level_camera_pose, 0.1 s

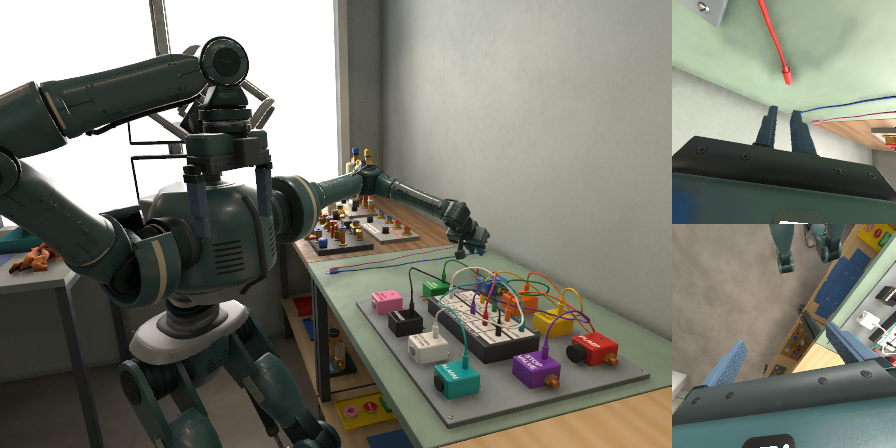R -149 152 591, 0 100 0, 55 0 83, 110. L 424 449 1248, 48 70 53, -74 0 67, 19. Base. Camera 519, -1 27 96, 100 3 0
R463538398500600500555500583110 L606612562548570553426500567019 B500500500

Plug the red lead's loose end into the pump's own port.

L606613561545571554422501563023
